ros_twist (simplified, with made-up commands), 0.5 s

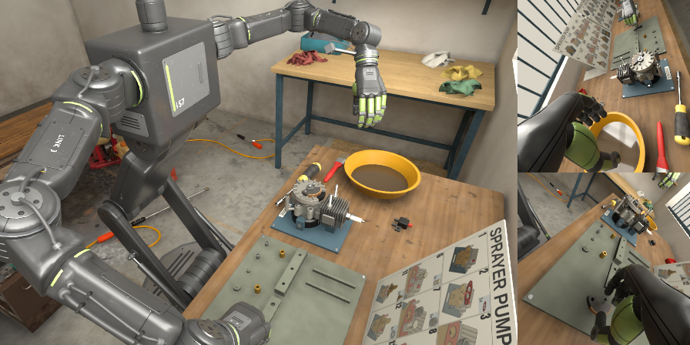R 447 -387 851, -1 3 -100, 6 100 3, 16, tips 17 25 107, 17 69 108, 7 44 75, -10 40 66, -21 39 59. L 490 251 1032, 0 0 -100, -46 89 0, 59, tips 14 -10 124, 21 -84 125, 4 -84 125, -13 -83 121, -28 -85 109. Base. Camera 627 -635 1476, -37 71 -60, 89 45 -2

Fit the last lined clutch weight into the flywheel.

right_twist: {linear: {x: 0.005, y: 0.000, z: -0.025}, angular: {x: 0.01, y: -0.01, z: -0.02}}
right_gripper: {position: 0.016}
right_thumb: {thumb_x: 0.000, thumb_y: 0.000, thumb_z: 0.000}
right_index: {index_x: 0.000, index_y: 0.000, index_z: 0.000}
right_middle: {middle_x: 0.000, middle_y: 0.000, middle_z: 0.000}
right_ring: {ring_x: 0.000, ring_y: 0.000, ring_z: 0.000}
right_little: {little_x: 0.000, little_y: 0.000, little_z: 0.000}
left_twist: {linear: {x: 0.000, y: 0.000, z: 0.000}, angular: {x: 0.00, y: 0.00, z: 0.00}}
left_gripper: {position: 0.058}
left_thumb: {thumb_x: 0.000, thumb_y: 0.000, thumb_z: 0.000}
left_index: {index_x: 0.000, index_y: 0.000, index_z: 0.000}
left_middle: {middle_x: 0.000, middle_y: 0.000, middle_z: 0.000}
left_ring: {ring_x: 0.000, ring_y: 0.000, ring_z: 0.000}
left_little: {little_x: 0.000, little_y: 0.000, little_z: 0.000}
cmd_vel: {linear: {x: 0.000, y: 0.000}, angular: {z: 0.000}}
